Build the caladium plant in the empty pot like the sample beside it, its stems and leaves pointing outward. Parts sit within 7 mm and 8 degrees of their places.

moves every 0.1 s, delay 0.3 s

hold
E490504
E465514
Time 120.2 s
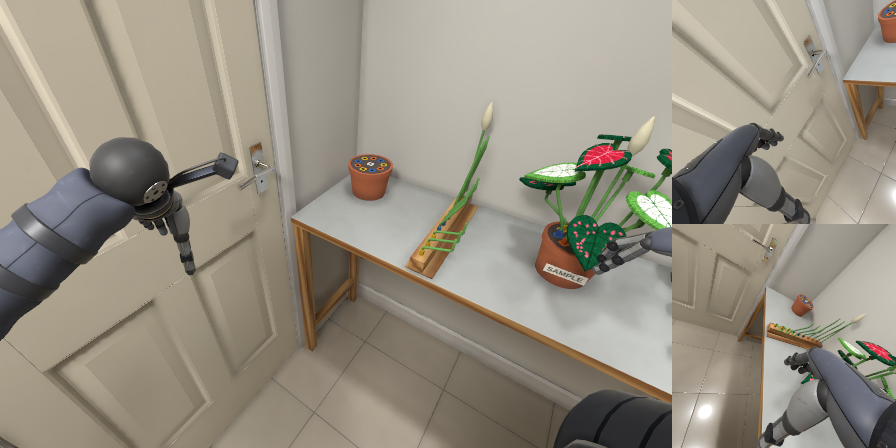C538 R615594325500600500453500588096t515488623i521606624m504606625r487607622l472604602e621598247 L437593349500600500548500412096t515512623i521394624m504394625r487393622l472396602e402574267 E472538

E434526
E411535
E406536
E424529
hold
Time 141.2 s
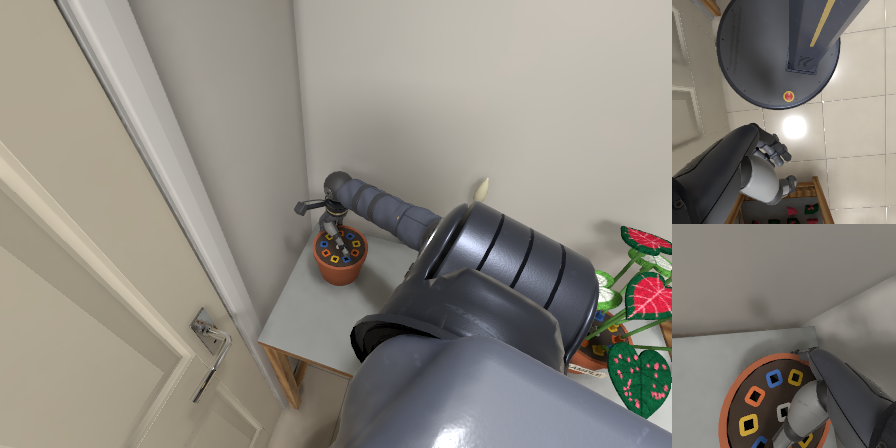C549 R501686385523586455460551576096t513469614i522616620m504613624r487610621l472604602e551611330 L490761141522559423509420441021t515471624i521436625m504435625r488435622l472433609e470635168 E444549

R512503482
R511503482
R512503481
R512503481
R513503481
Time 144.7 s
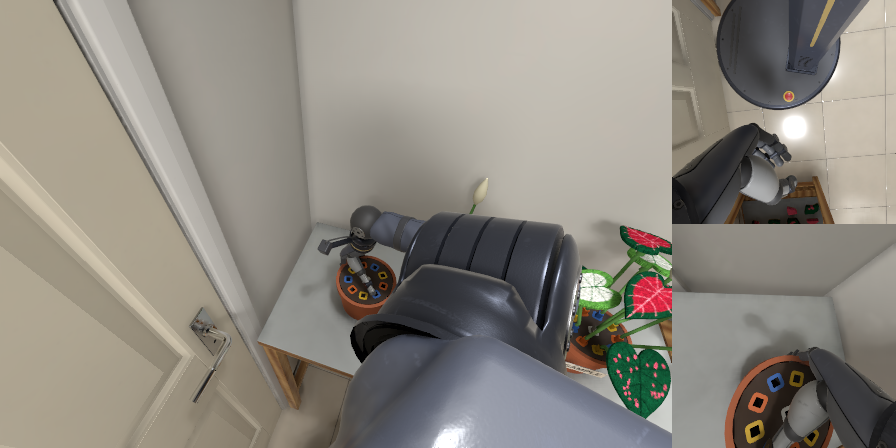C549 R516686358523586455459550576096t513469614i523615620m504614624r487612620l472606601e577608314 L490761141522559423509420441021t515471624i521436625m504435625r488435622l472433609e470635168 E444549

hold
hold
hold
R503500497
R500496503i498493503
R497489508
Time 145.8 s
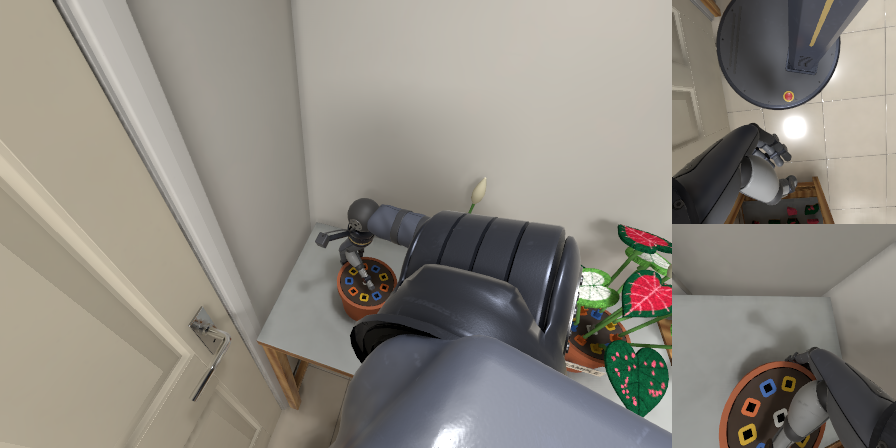C549 R515682361524585453461553575096t513469614i521607624m504609625r487607621l472605602e575608318 L489762142522560423509420441021t515471624i521436625m504435625r488435622l472433609e469635169 E444549

R500467500
R500478501
R500489501
hold
hold
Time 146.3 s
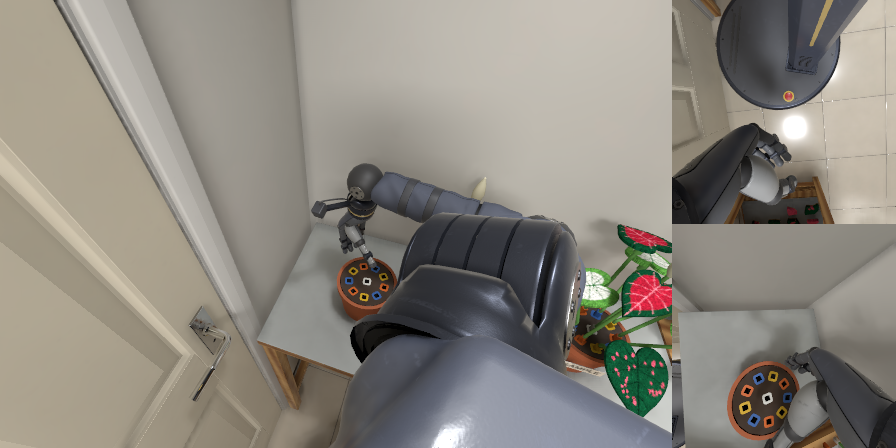C548 R514661362524585454461552576096t513469614i521606624m504607626r487607622l472605602e580600322 L489762142522560423509420441021t515471624i521436625m504435625r488435622l472433609e469635169 E444549

hold
R499500500
R498500500 B500500499
B500500498
R499500500 L499500500 B500500496
R498500500500499500500 L498500501500501500500 B500500494
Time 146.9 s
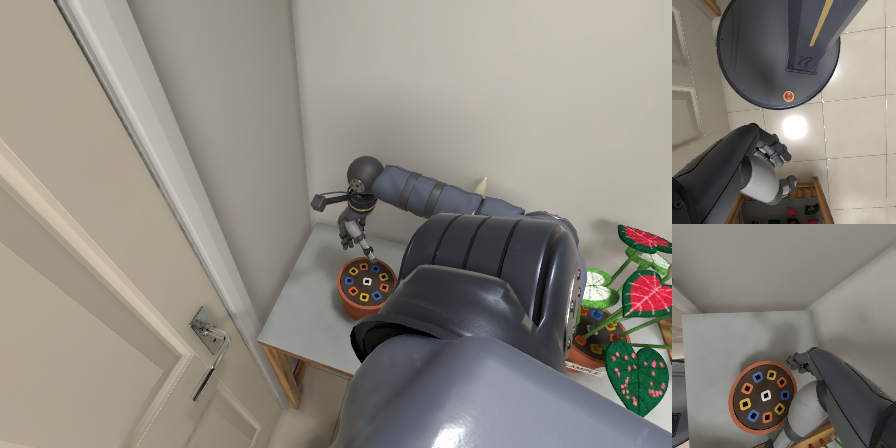C549 R514657362524585453461553575096t513469614i521606624m504607626r487607622l472605602e580599323 L489762142522560423509420441021t515471624i521436625m504435625r488435622l472433609e469635169 E444549

R496500500 L497500501 B500500492
R495500499500499500500 L497500501500501500500 B500500490
R493500499500499500500 B500500488
R491500500500498500500 L498500501500501500500 B500500487
R489500500500498500500 B500500487
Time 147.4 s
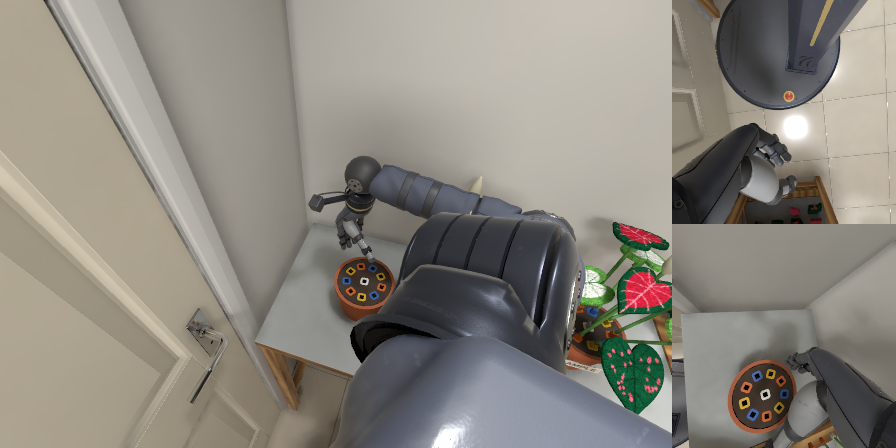C549 R513657362525585454460553575096t513469614i521606624m504607626r487607622l472605602e579599323 L489762142522560423509420441021t515471624i521436625m504435625r488435622l472433609e468635169 E444549

R487499500500497500500 L499500501 B500500485
R486500499500497500500 L499500501 B500500483
R486500499500497500500 L498500501500501500500 B500500482
R485500499500497500500 L498500500 B500500482
R483500499500497500500 B500500480
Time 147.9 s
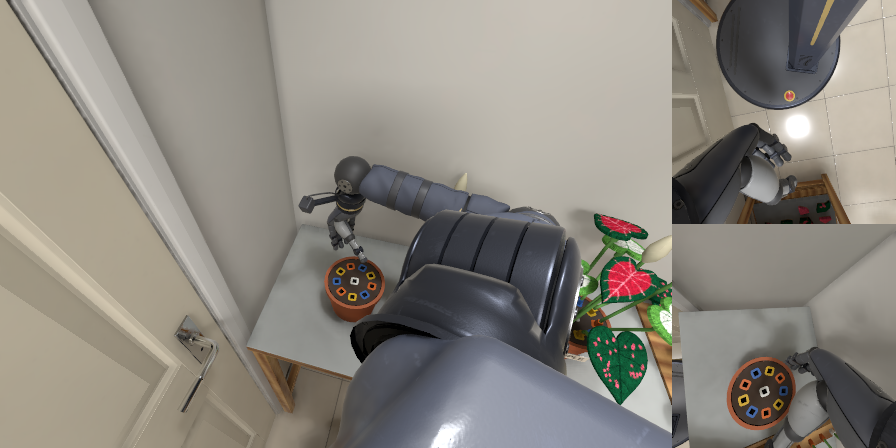C549 R507657362527585455457553574096t513469614i521606624m504607626r487607622l472605602e575599326 L488762143521559422508420441021t515471624i521436625m504435625r488435622l472433609e468635169 E444549

R481500498500497500500 L498500500 B500500479
R481500498500496501500 L498500501500501500500 B500500478
R480500498500496501500 B500500478
R479500497500496500500 B500500477
R478499497500496500500 L500500500 B500500477
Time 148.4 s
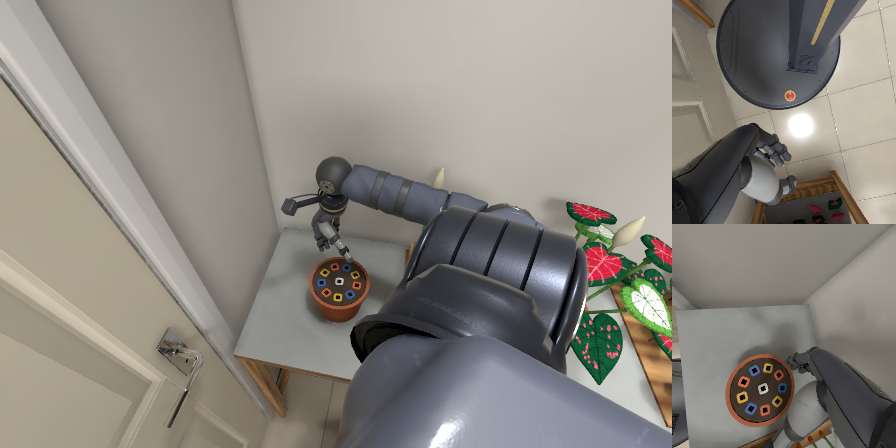C549 R499657361530585456453553571096t513469614i521606624m504607626r487607622l472605602e568602330 L487762143520559422508420441021t515471624i521436625m504435625r488435622l472433609e467635168 E444549

R478499496500495500500 L499500500 B500500476
R477500496500495500500 B500500476
R477500495500496500500 B500500475
R477500494500496500500 B500500476
R477500495500495500500 B500500476
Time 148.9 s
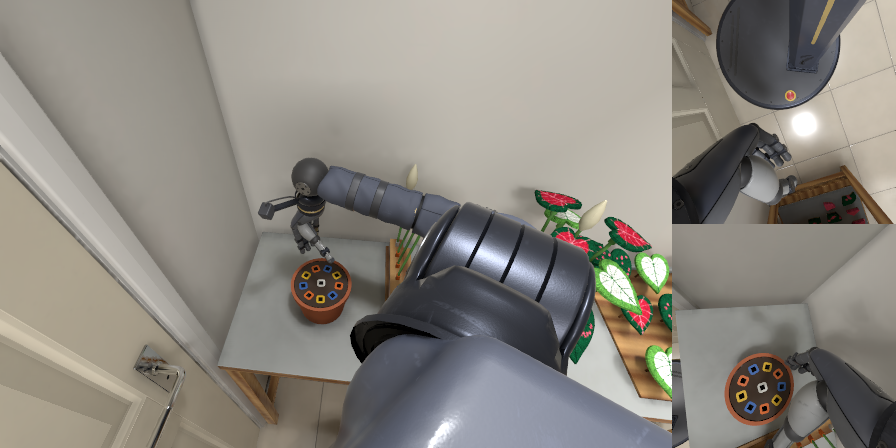C549 R487657359533585459447553567096t513469614i521606624m504607626r487607622l472605602e559605333 L486762143519559422507420441021t515471624i521436625m504435625r488435622l472433609e467635168 E444549

R477500494500495501500 B500500476
R477500494501495501500 B500500476
R477500493500495500500 B500500477
R478499492500495500500 B500500478
R478500492500496500500 B500500478
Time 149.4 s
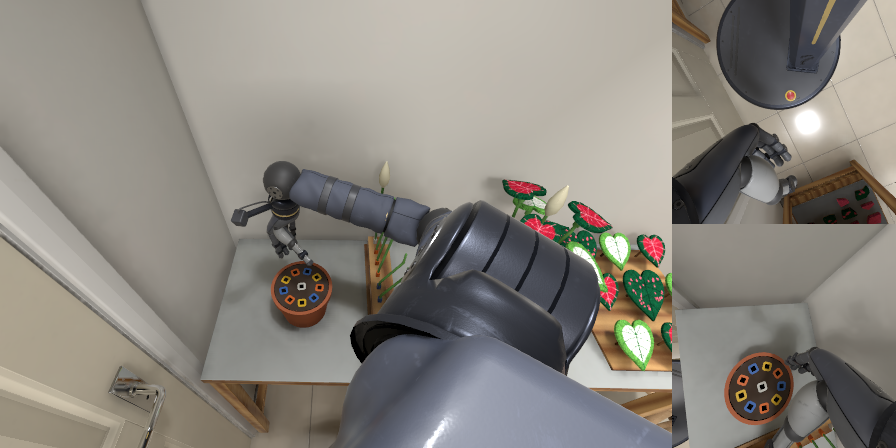C549 R476657357536585461442553562096t513469614i521606624m504607626r487607622l472605602e548609334 L486762143519559422507420441021t515471624i521436625m504435625r488435622l472433609e466635169 E444549

R479500492500496500500 L501500500 B500500479
R480500493500496500500 B500500480
R481500493500496500500 L501500499 B500500481
R482499492500496500500 L501500499 B500500482
R483500492500496500500 L502500500500499500500 B500500483
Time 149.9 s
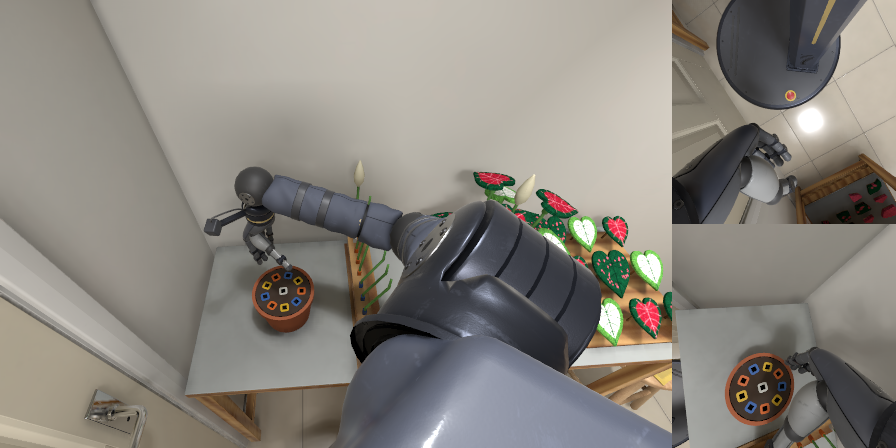C549 R463657353540585465437553556096t513469614i521606624m504607626r487607622l472605602e536612334 L486762143519559422507420441021t515471624i521436625m504435625r488435622l472433609e467635168 E444549

R484500492500496501500 B500500484
R485500493500497501500 L501500499 B500500486
R486500493500497500500 L502500499 B500500487
R487500494500497500500 L502500499500499500500 B500500489
R488500494500497500500 L502500500 B500500490
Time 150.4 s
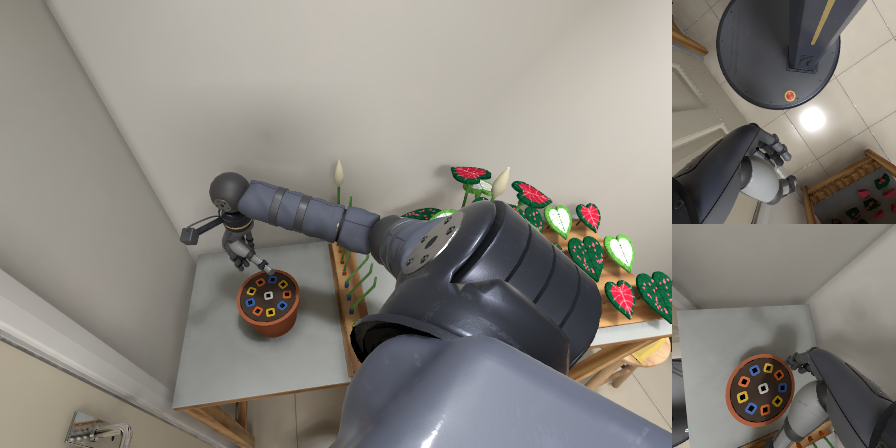C549 R453657349542585468432553551096t513469614i521606624m504607626r487607622l472605602e527613334 L487762143520559422508420441021t515471624i521436625m504435625r488435622l472433609e467635169 E444549

R489500495 B500500492
R491499495501498500500 L502500500500499500500 B500500494
R493500496 L502500499 B500500496
R495500497500499500500 L502500499 B500500497
R496500498 L502500499500499500500
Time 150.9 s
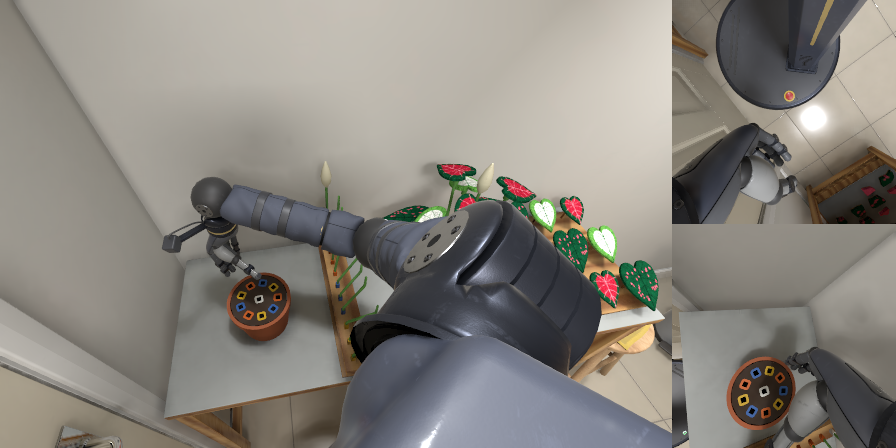C549 R447657346544585470430553548096t513469614i521606624m504607626r487607622l472605602e520613332 L488762143521559422508420441021t515471624i521436625m504435625r488435622l472433609e468635169 E444549

R497500498500499500500
R498500498 L501500499
R498500498 L501500499
hold
hold
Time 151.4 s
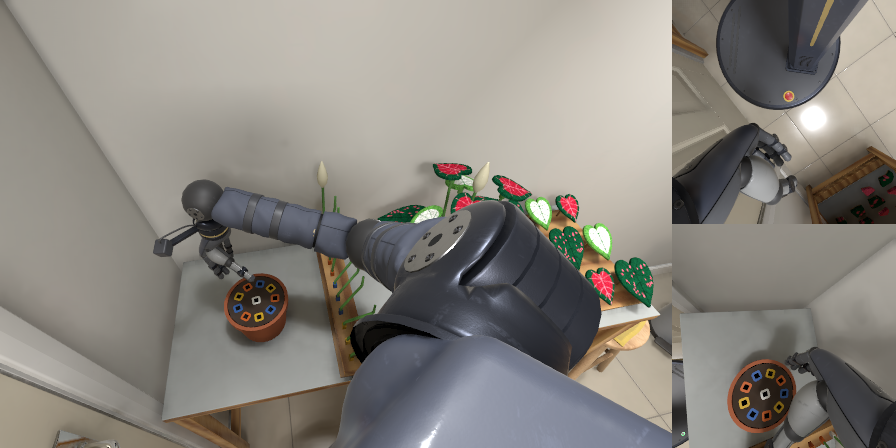C549 R444657344544585471429553547096t513469614i521606624m504607626r487607622l472605602e517613332 L489762142522559423509420441021t515471624i521436625m504435625r488435622l472433609e469635169 E444549

hold
Rt503503502i501501500m500489501r500493501l500491505
Rt502512507i501491503m500484502r499484503l498488506
Rt501521509i502485504m499484501r497484503l496486506
Rt498520507i503484504m499484499r496484501l497486505
Rt498518505i502484503m500485499r498484500l498486504
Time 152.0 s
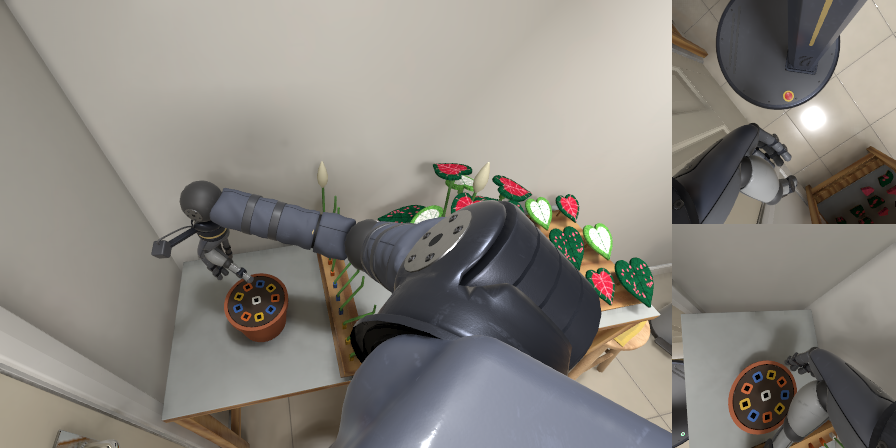C549 R443657343544585472429553546096t514471615i521606624m504601626r487603622l472600605e517613332 L489762142522559423509420441021t515471624i521436625m504435625r488435622l472433609e470635170 E444549

Rt498506502i500484502m500485498r500485499l499486503
Rt499503501i499484501m501485497r502485498l500486502
Rt501511500i499484500m501486496r502485497l502486501
Rt502513500i499484499m501486495r502486496l504487500
Rt502513500i499488499m500487494r502486495l505487499
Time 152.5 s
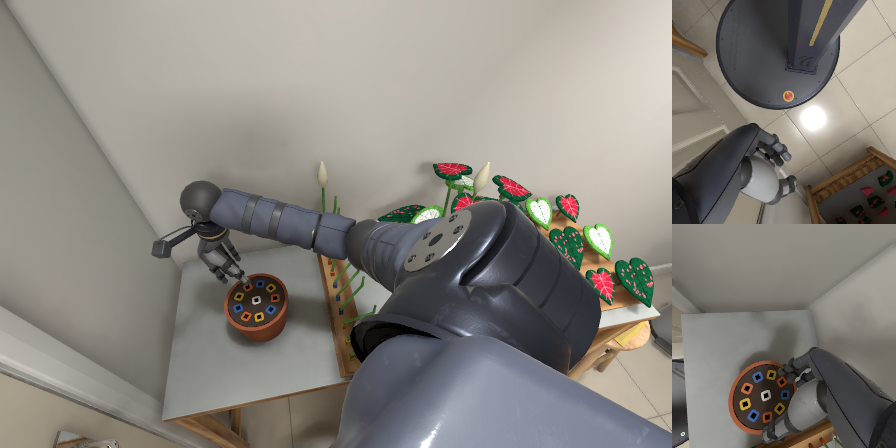C549 R443657343544585472429553546068t513495625i523580629m503576625r484577624l467578612e517613332 L489762142522559423509420441021t515471624i521436625m504435625r488435622l472433609e470635170 E444549

Rt501509499m500487493r502487495l505488498
Rm500488492r502487494l505488497
R500501500m501489492r502488493l505488496
R503508502501503500500m501489492r501488492l505488496
R507515505503508499500m501490491r501489492l504489495
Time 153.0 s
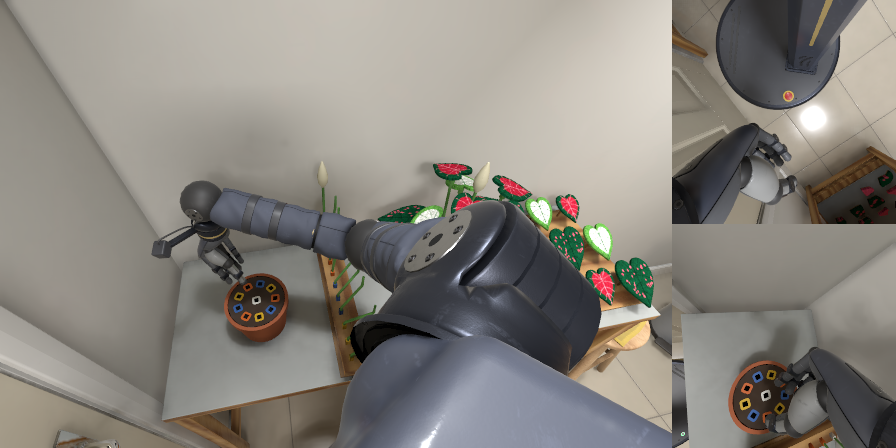C549 R443657344544585472429553546032t515511625i522562628m504554616r488555617l473557611e517613332 L489762142522559423509420441021t515471624i521436625m504435625r488435622l472433609e470635170 E444549

R516515510506514498500m500491490r502490491l503492496
R525510515509518497500m500493491r503490491
R533503516510521496500m500495492r501491490l503498497
R538497515510523494500r501492490l502498498
R541492512509523493500r500493490l502498498
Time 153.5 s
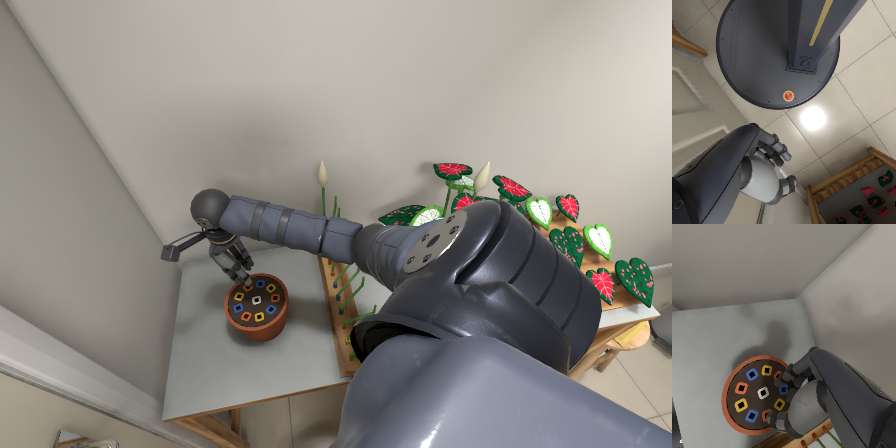C549 R448663347542586471438551560022t515513624i522562628m505538602r490537604l479540605e520615331 L490762142522559423509420441021t515471624i521436625m504435625r488435622l472433609e470635170 E444549

R542489507508523493500r500495491l502498497
R541489502507522492500r500497493
R541489497505522492500r500499494
R541490493503522493500r500500495l502498497e524495501
R542491489502521493500r500501496l503498497e531476517
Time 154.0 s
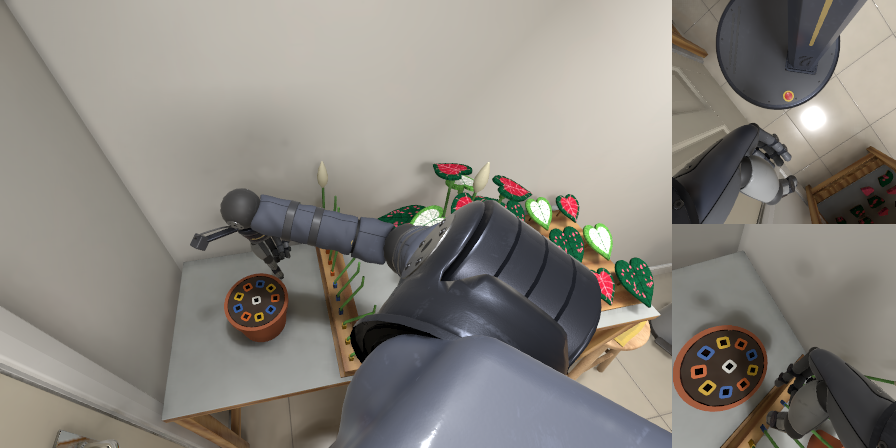C549 R469660353538587468475543587020t515513624i522562628m505534596r491526590l480536601e534615331 L489762142522559423509420441021t515471624i521436625m504435625r488435622l472433609e470635170 E444549

R545493485501521493500r500501496l503498497e536461526
R548495481501522493500r500501496l503499497e536461521 Le499500499
R547497477500522494500r500501496l502499497e535465513
R545499474499521495500r500501496l502499497e533463510
R544502471498520496500r500501496l502499497e530458511 Le499500498
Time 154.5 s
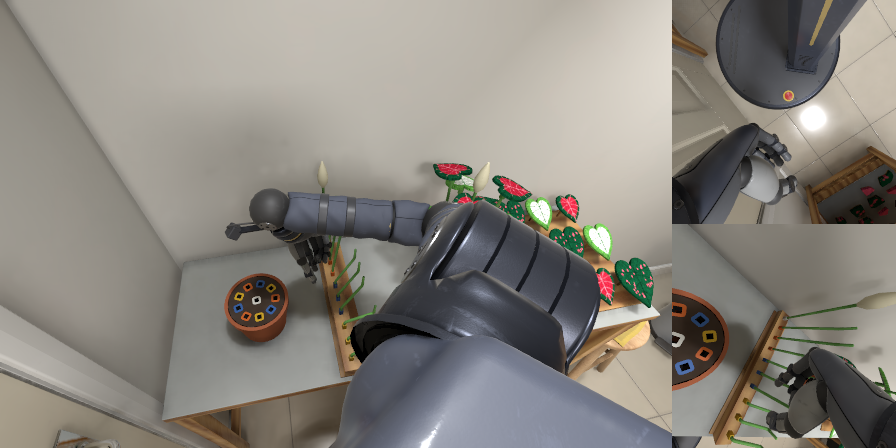C549 R492655347534585459517537591020t515513624i522562628m505534596r491526582l481533597e550606336 L489762142522559423509420441021t515471624i521436625m504435625r488435622l472433609e470635170 E444549

R543505470497519497500r500502496l502499496e527457509
R541508469497518497500r500502496l502499496e524463504 Le498500498
R539511468498518497500r500502496l502499496
R536515470498517498500r500502496l502499496
R532518474498514498500r499502496l502499496
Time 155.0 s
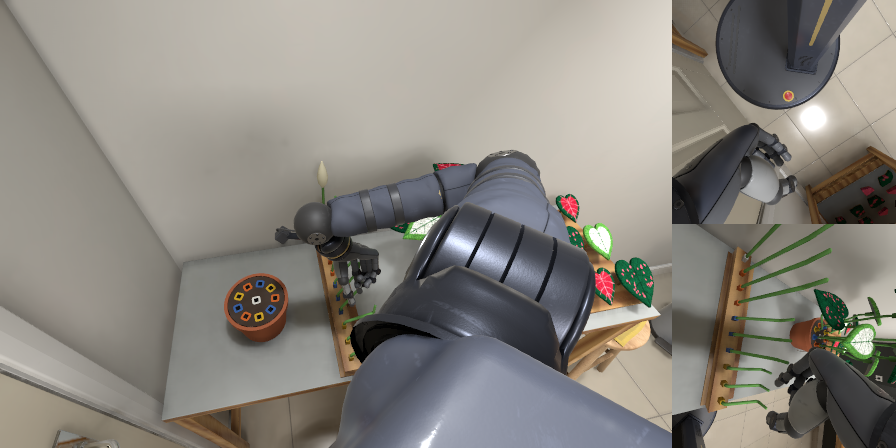C549 R516656332522582447552536577020t515513624i522562628m505534596r491528575l481532592e567585342 L489762142522559423509420441021t515471624i521436625m504435625r488435622l472433609e469635169 E444549

R522520482498510498500r499502497l502499496
R511521490499505499500r499502497l502499496
R504519496500502500500l502499496
R501516499r500501499l502499496
R500509500l502500496
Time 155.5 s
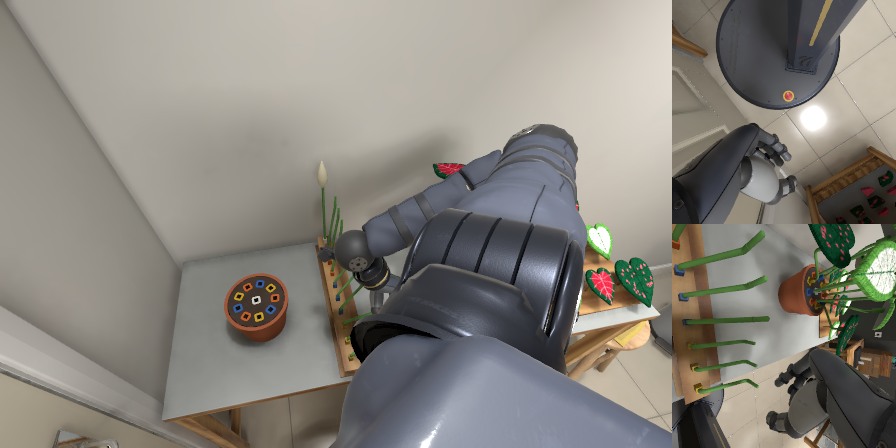C548 R531665319511580441571535561020t515513624i522562628m505534596r491531568l482530586e575573342 L489762142522559423509420441021t515471624i521436625m504435625r488435622l472433609e470635170 E444549

Rl502500496
Rl502500496
Rl501500496
Ri499507501l501501497
Ri500500499l501500496
Ri500499500l501500496
Ri500494499l501500496
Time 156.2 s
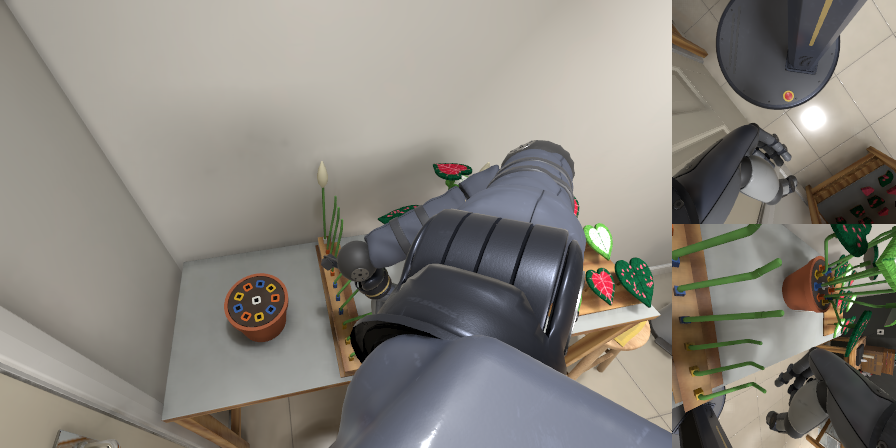C549 R532671318510580441572535560020t515513624i522562628m505534596r491533567l483529580e575579340 L489762142522559423509420441021t515471624i521436625m504435625r488435622l472433609e470635170 E444549

Ri499493498l501501496
Ri500497499l501501496
Ri500499499l501501496
Ri500497498l501501496
Ri500495498l501501496
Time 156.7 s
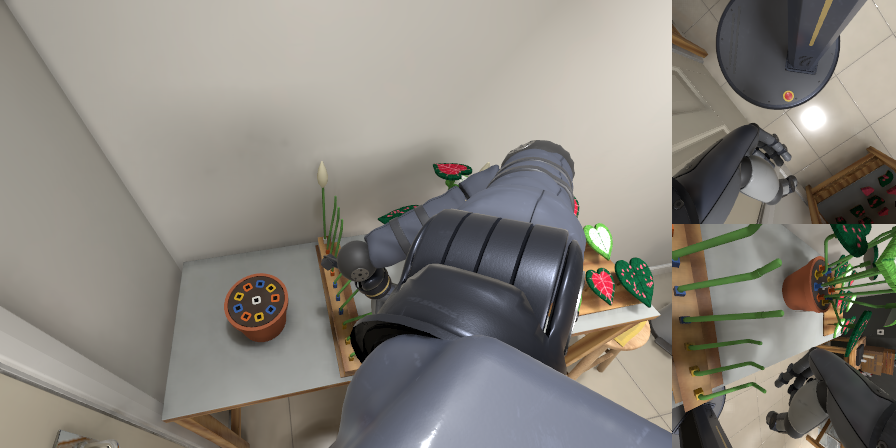C549 R532670318510580441572535560020t515513624i522561628m505534596r491533567l482529574e575579340 L489762142522559423509420441021t515471624i521436625m504435625r488435622l472433609e470635170 E444549

Ri499494497l501501496
Ri499494497l501502496
hold
Ri500496497l501502497
R500501500499500500500i500499499l501501499
R501507500498500501500i500499499l501501499
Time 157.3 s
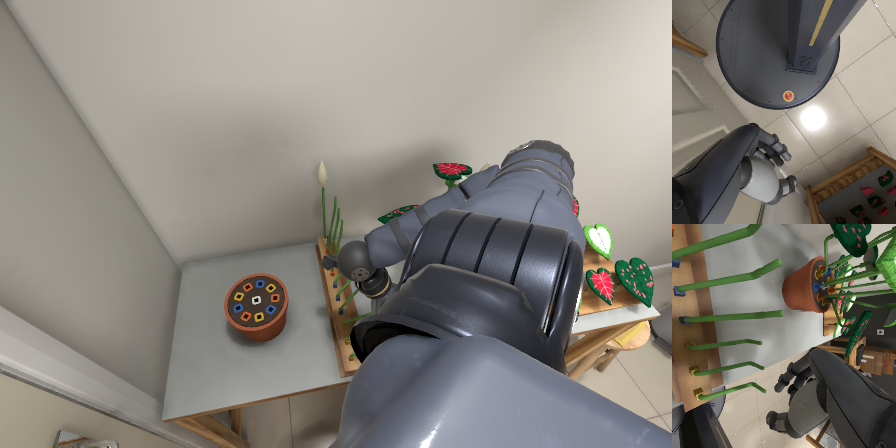C549 R532670318510580441572535560015t515513624i521551623m505534596r491533567l481531567e575579340 L489762142522559423509420441021t515471624i521436625m504435625r488435622l472433609e470635170 E444549

R501514501498500503500i500498499l501501499
R501518501498500502500i500498499
R501519500499500501500
R500519500i500499499l501500499
R499519500
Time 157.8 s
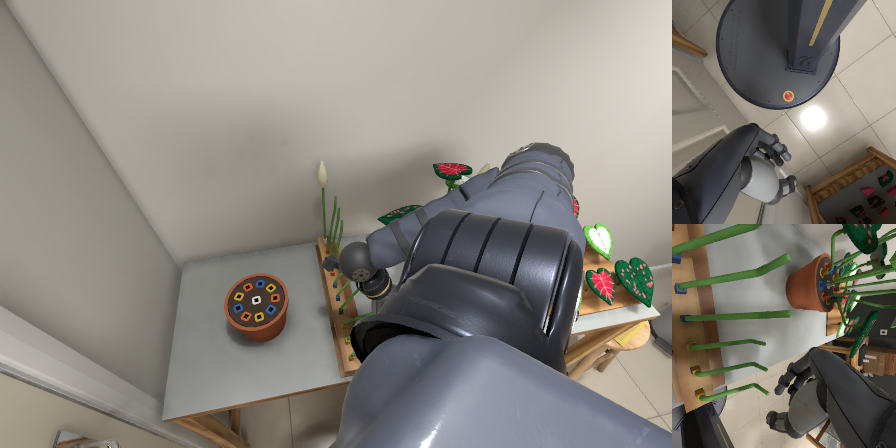C549 R532674319509579439571538559013t515513624i520547621m505534596r491533566l481533565e576580339 L489762142522559423509420441021t515471624i521436625m504435625r488435622l472433609e470635170 E444549

R498516499l501501499
R498512498i500499499l501501499
R499506499l501501499
R500502500
Ri500499499
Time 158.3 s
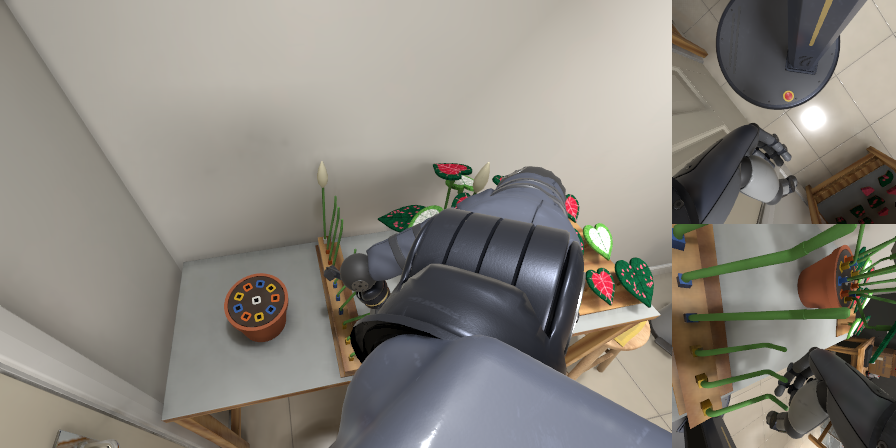C549 R532684318508578438571539559012t515513624i520545619m505534596r491533567l480533564e575588335 L489762142522559423509420441021t515471624i521436625m504435625r488435622l472433609e470635170 E444549

Rt500499500
Rt499506500
Rt496504500i500499499
Rt498510499
Rt499510499
Rt501509499i500499499
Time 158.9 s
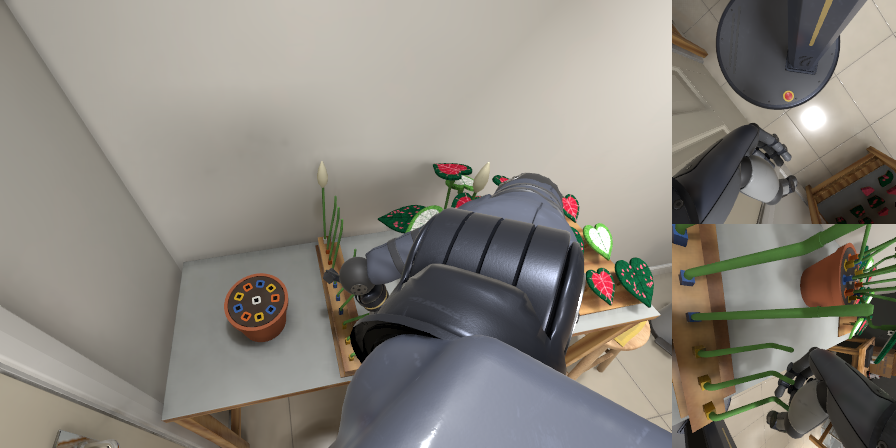C549 R532685318508579439571539559009t514515624i520543618m505534596r491533567l480534563e575590334 L489762142522559423509420441021t515471624i521436625m504435625r488435622l472433609e470635170 E444549

Rt501508499
Rt501509498
Ri500499499
Rt502508498
Ri500498498
Ri499497498
Rt501507499
hold
R500499500
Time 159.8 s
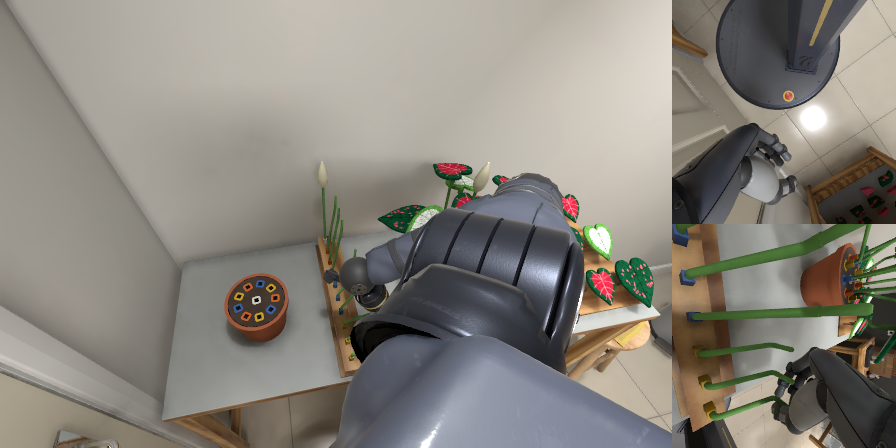C549 R532685318508579439571539559000t513526623i521542616m505535596r491533567l480534563e575590334 L489762142522559423509420441021t515471624i521436625m504435625r488435622l472433609e470635170 E444549

R498496500
R497491501
R497484501
R499479500
R500474500i500499500
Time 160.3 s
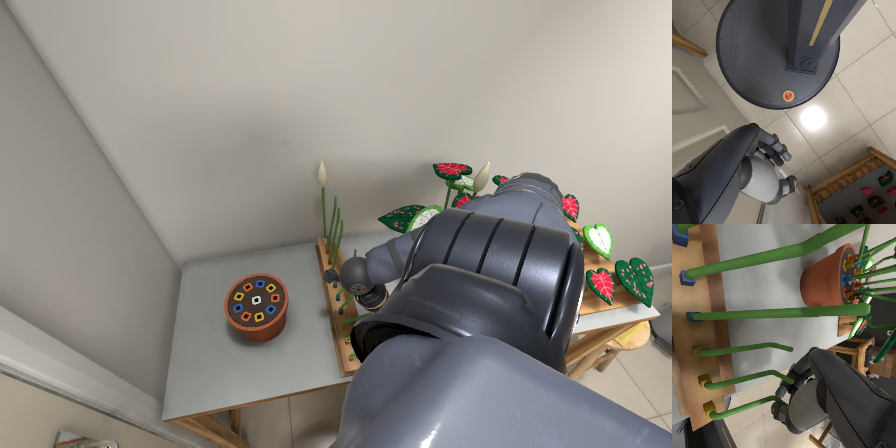C549 R531685318508579439571539559000t513526623i519542616m505535596r491533567l480534563e575589335 L489762142522559423509420441021t515471624i521436625m504435625r488435622l472433609e470635170 E444549

R500470500499499500500
R497469501500494501500t500507499
R492471502500488501500
R482478507501480501500t498507499
R474485513501474502500
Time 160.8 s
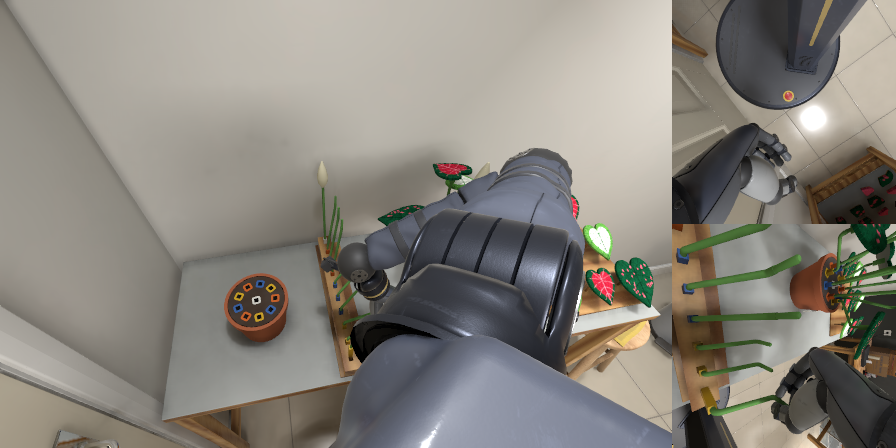C549 R531672318508579439570539559000t514526623i519543617m505535596r491533567l480534563e575580339 L489762142522559423509420441021t515471624i521436625m504435625r488435622l472433609e470635170 E444549

R467490518501472503500
R463492522501471504500
R460492525501471504500
R459491526501471504500
R458491527500471504500
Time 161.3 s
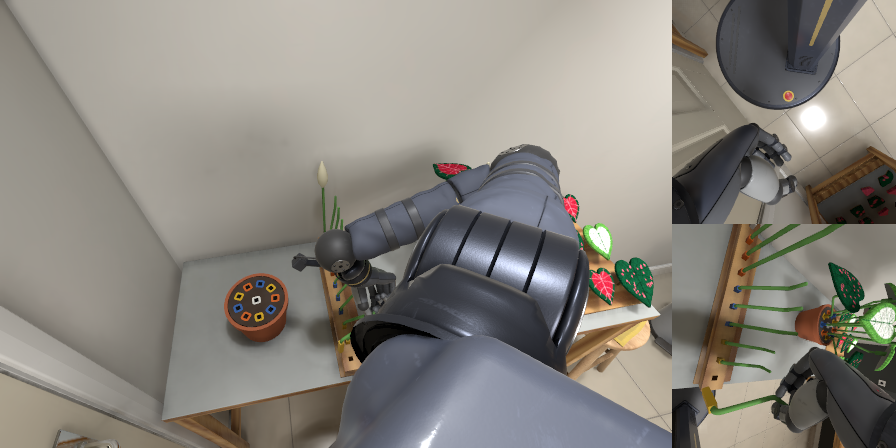C548 R521661324528580447541540582000t513526624i519543617m505535596r491533567l480534563e571583341 L489762142522559423509420441021t515471624i521436625m504435625r488435622l472433609e470635170 E444549

R457491528500471503500
R456490527499471503500
R455489526499471502500
R455488524500470501500
R454487522500470501500
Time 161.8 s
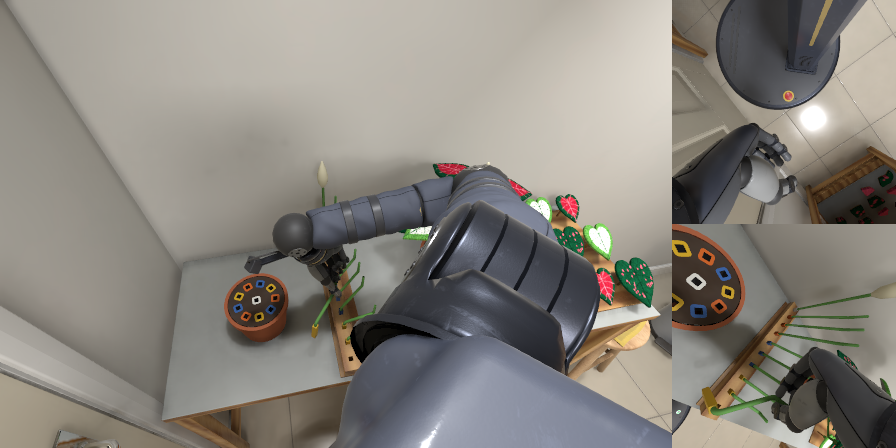C549 R499657339546583468490540591000t513526624i519543617m505535596r491533567l480534563e558592343 L489762142522559423509420441021t515471624i521436625m504435625r488435622l472433609e470635170 E444549

R454487520501471501500
R453487517501471500500
R453486512501471500500
R453486508502471500500e468496505
R453486504503471499500
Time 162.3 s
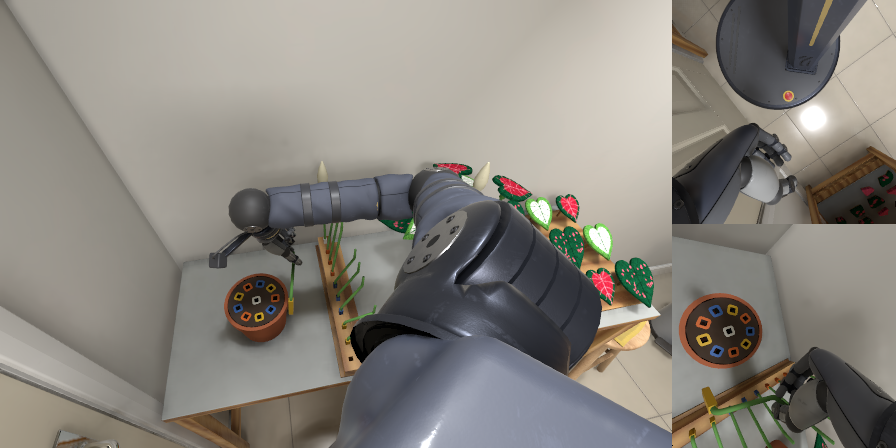C549 R476651352554584493447541574000t513526624i519543617m505535596r491533567l480534563e542596346 L489762142522559423509420441021t515471624i521436625m504435625r488435622l472433609e470635170 E444549

R453486500503470499500
R454488495504470500500
R455489490504471501500
R456491484504471501500
R459494481504472500500
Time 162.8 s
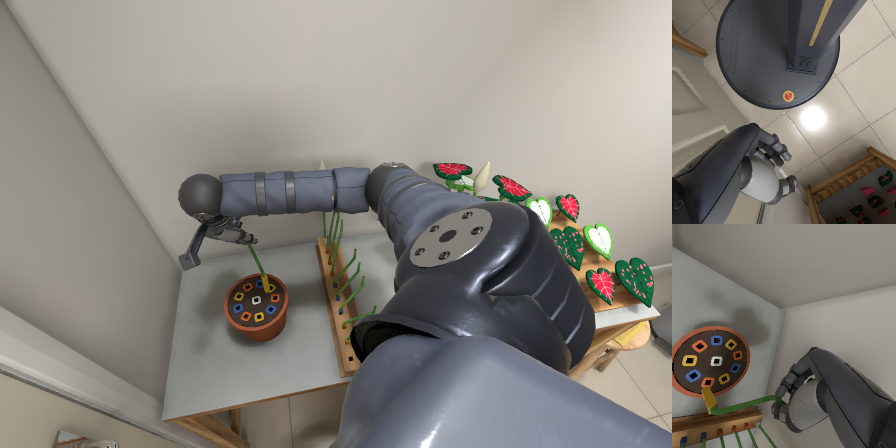C549 R448642358549582529414540532000t513526624i519543617m505535596r491533567l480534563e524594347 L490762142522559423509420441021t515471624i521436625m504435625r488435622l472433609e469635169 E444549

R467500480503474501500
R476507483502477501500
R488513489501485501500
R496516496500493501500
R500519499
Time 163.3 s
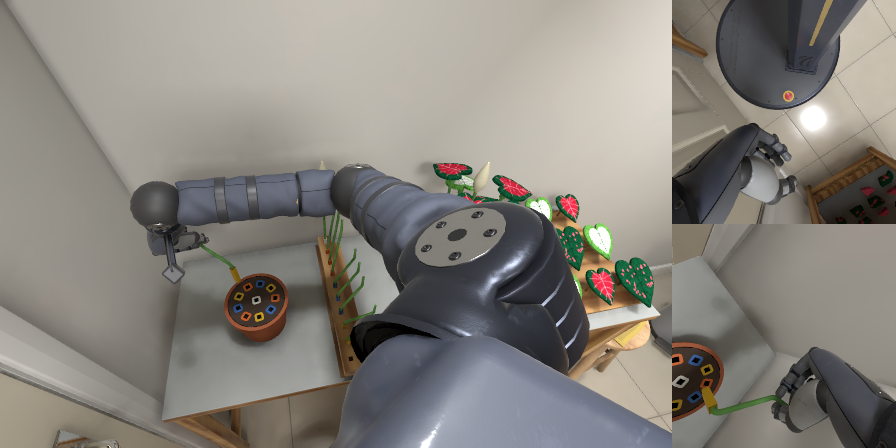C548 R424638351526579556409539487000t513526624i519543617m505535596r491533567l480534563e510594345 L490762142522559423509420441021t515471624i521436625m504435625r488435622l472433609e469635169 E444549

R500520500
R500516500
R500512500
R500506499
R500502500
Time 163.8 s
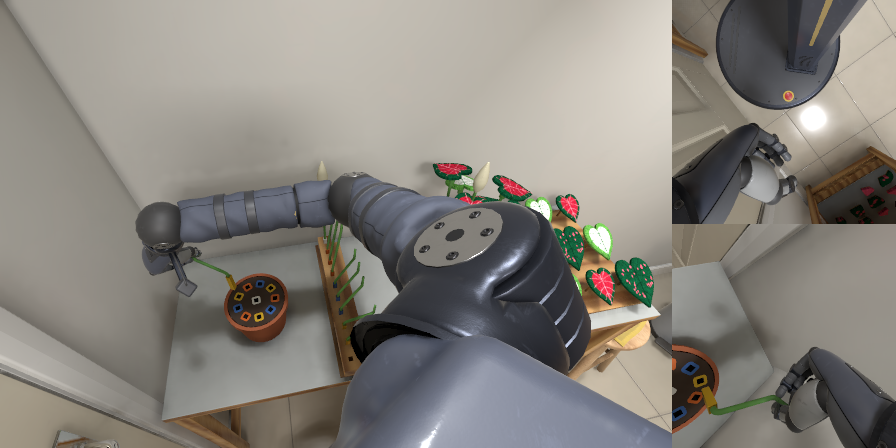C549 R420647348517579560411539474000t513526624i519543617m505535596r491533567l480534563e510597343 L489762142522559423509420441021t515471624i521436625m504435625r488435622l472433609e469635169 E444549

hold
hold
R500501499
R500503499500499500500
R500505499500498499500
R501505500
